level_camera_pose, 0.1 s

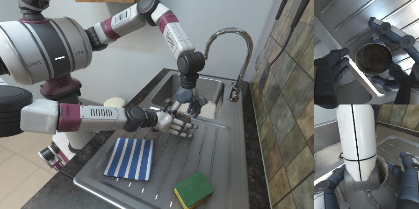R 103 433 486, 80 41 44, 48 0 -88, 77, tips 0 -49 145, 23 78 145, 0 46 146, -23 78 145. L 118 414 496, 1 100 0, -86 1 -51, 82, tips 0 53 144, 23 -46 146, 0 -47 146, -23 -47 146. Camera 1375, 0 58 81, 100 0 0
R526608372580541544548500412077t500500500i500500500m500500500r500500500 L529604374501600500414501449082t500500500i500500500m500500500r500500500

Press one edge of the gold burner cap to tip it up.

R526608371580541544548500412062t500528496m500456489 L530604374502600501414502449067t500492500r500501500
